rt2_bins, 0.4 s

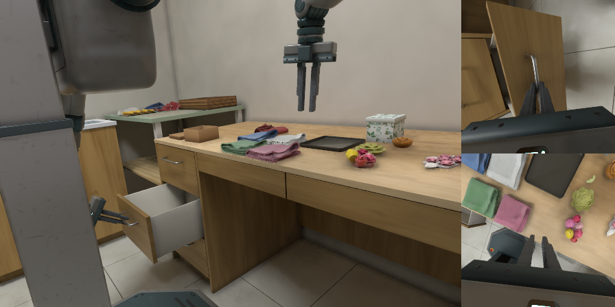R 505 -216 892, 0 9 -100, 26 -96 -9, 20. L 179 519 433, 83 -3 -56, -56 1 -83, 10. Base. Camera -164 -670 962, 62 75 -23, 75 -65 -9

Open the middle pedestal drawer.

0 128 128 128 128 128 128 214 121 128 128 128 128 128 255 128 128 128
